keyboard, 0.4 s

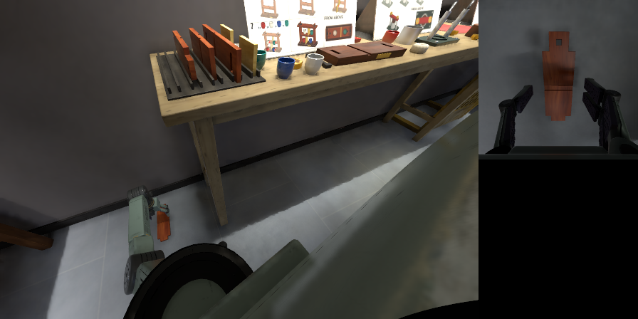R -462 905 355, 0 100 0, 94 0 34, 88. Base. Camera 979, 0 76 65, 100 0 0

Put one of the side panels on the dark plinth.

> f46
